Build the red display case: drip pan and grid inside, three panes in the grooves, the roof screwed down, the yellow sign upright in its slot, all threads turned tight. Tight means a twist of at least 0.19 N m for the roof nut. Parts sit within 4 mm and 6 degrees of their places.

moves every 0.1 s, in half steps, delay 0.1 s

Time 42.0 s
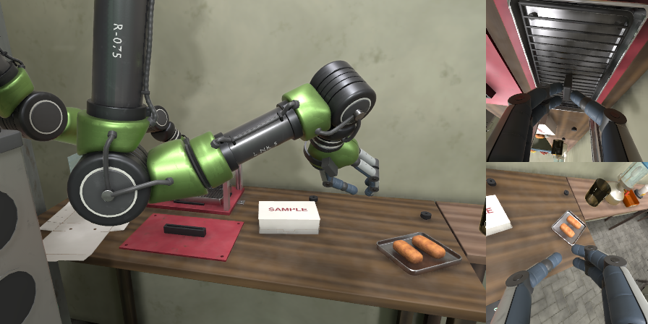C519 R550567411558574533578460453015t500484646i512515646m488515647e453543363 L456601513540590483527507596011t500513645i512486646m488485647e385535432

R485518612499498506500 L446398469493478505500t500502501i500499500m500499500
R468518619499496508500 L429398464491472508500t500502501
R453514616 L420398461489468508500t500502500
R434508609501496506500 L417400458489468508500
R420502597501496506500 L413404458489466508500t500501500
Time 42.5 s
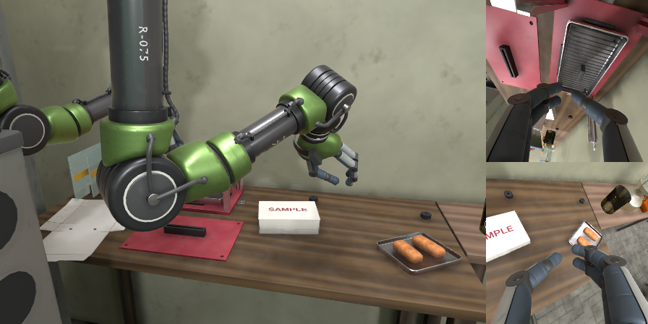C519 R546571434554577533581463454015t500484646i512515646m488515647e460544362 L445581507539591485510512599014t500515645i512485646m488484646e379539424

R406498588501496508500 L409410455491464508500
R401496581 L406416454491460508500
R395494573503496506500 L404424450493458507500
R392494568503496506500 L402434450495454509500
R387494563501496506500 L402448450495454509500
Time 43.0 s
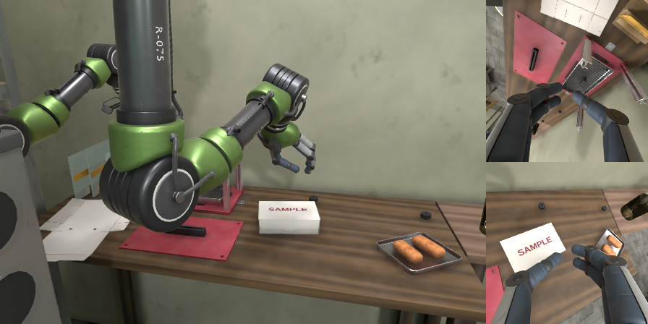C519 R524571455550579534583467456015t500484646i512515646m488515647e464545360 L423560497538592492478518596015t500517645i512485646m488484646e371543413

R385492559501496506500 L404460450497454509500
R384490555503496506500 L406474452499454508500
R383490553503496508500 L408484451501454508500
R383492551503496508500 L408496453503454508500
R383492549501496508500 L410504453505454507500
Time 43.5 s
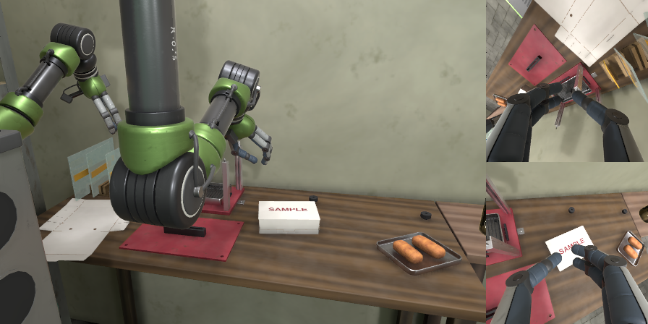C519 R502570467547581536585470457015t500484646i512515646m488515647e468545360 L404553488534594503448516584015t500517645i512485646m488484646e367545404

R382492547501496506500 L411516455507454507500
R380490546501494506500 L413524454507456507500
R380490546503494508500 L415536454509456506500
R380492544501494508500 L417544454512456508500
R380492544501496508500 L419554453514456508500
